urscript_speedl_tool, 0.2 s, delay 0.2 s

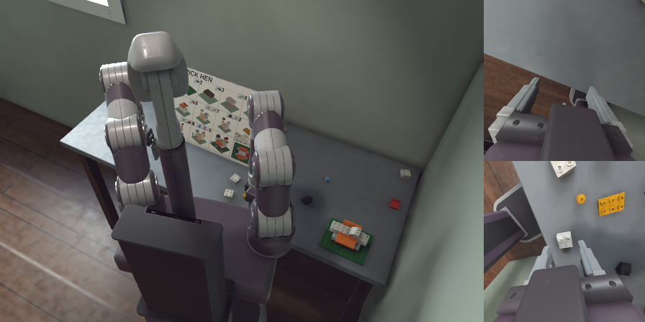R 58 1194 832, 0 100 0, 52 0 85, 53. L -372 1153 1049, 0 100 0, 97 0 -24, 94. Base. Camera 1252, 0 75 66, 100 0 0

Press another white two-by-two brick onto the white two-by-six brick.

speedl(in_tool([0.004, 0.005, 0.058, 0.00, 0.00, 0.00]), a=5) # right
rq_move(110) # right
speedl(in_tool([0.000, 0.000, 0.000, 0.00, 0.00, 0.00]), a=5) # left
rq_move(0) # left
set_base([0.000, 0.000, 0.00])
